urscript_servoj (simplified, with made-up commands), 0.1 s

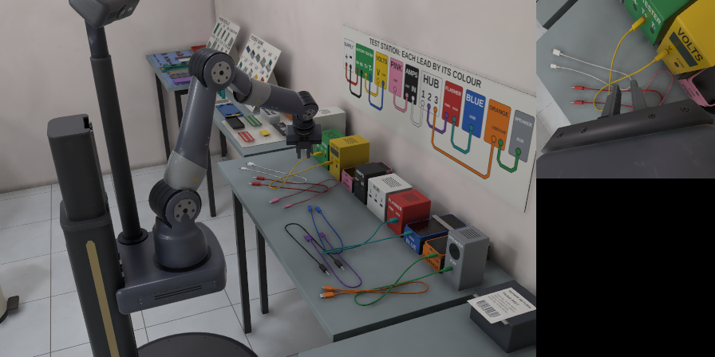R joints -16 28 86 27 52 -68, 519 217 908, 16 42 -89, 94 -34 0, 20. Torso joints 385. Base. Camera -89 -1303 1638, 27 85 -45, 95 -32 -4
servoj([-0.2815, 0.4965, 1.5006, 0.4757, 0.9113, -1.1952])
rq_move(209)
set_torso([0.385])
set_base([0.000, 0.000, 0.0000])

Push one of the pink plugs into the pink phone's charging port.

servoj([-0.2342, 0.5256, 1.4475, 0.4736, 1.0874, -1.4940])
